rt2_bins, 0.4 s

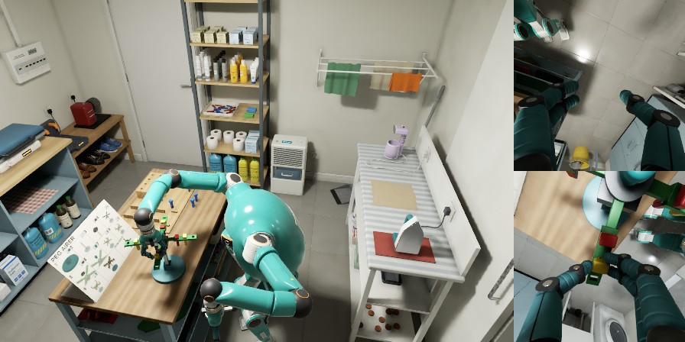R 486 68 1071, -3 0 -100, -99 -16 3, 16, tips 0 -18 145, 12 14 146, -12 17 147. L 295 465 1042, 1 1 -100, 16 99 1, 59, tips 0 39 145, 12 -37 146, -12 -37 146. Base. Camera 322 1119 2201, -23 -78 -58, -96 29 -2

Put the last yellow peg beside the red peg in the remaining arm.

0 128 128 120 128 128 128 252 128 128 128 128 128 128 128 128 128 128 128 128 128 128 128 134 128 128 128 128 128 128 128 128 128 128 128 128
